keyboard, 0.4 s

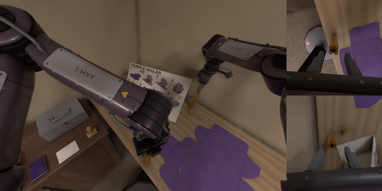R 355 448 495, -1 100 0, -66 -1 -75, 48. L 23 455 140, 0 100 0, 92 1 38, 48. Base. Head 3 46. Camera 642, 0 72 70, 100 0 0

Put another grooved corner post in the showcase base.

R> d4 f7 w4 L> f1
